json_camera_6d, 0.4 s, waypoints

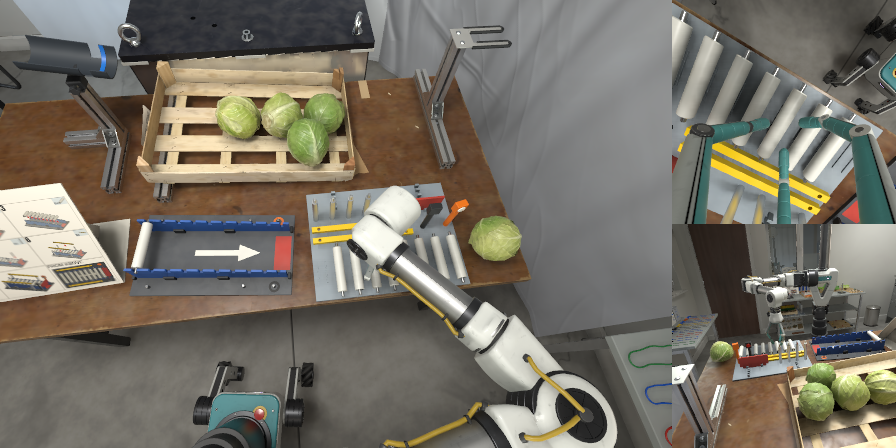R 98 101 849, -2 42 91, -99 10 -7, 47, tips 0 -29 199, 26 15 199, -26 15 199. Base. Camera 868, 3 -41 -91
{"arm": {"position": [0.098, 0.101, 0.849], "rotation": [0.121, 0.903, -0.411, -0.992, 0.100, -0.072], "gripper": 0.047, "thumb": [0.000, -0.029, 0.199], "index": [0.026, 0.015, 0.199], "middle": [-0.026, 0.015, 0.199]}, "base": [0.000, 0.000, 0.000]}

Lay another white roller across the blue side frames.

{"arm": {"position": [0.095, 0.113, 0.879], "rotation": [0.121, 0.906, -0.406, -0.992, 0.098, -0.078], "gripper": 0.046, "thumb": [0.000, -0.029, 0.199], "index": [0.026, 0.015, 0.199], "middle": [-0.025, 0.015, 0.199]}, "base": [0.000, 0.000, 0.000]}
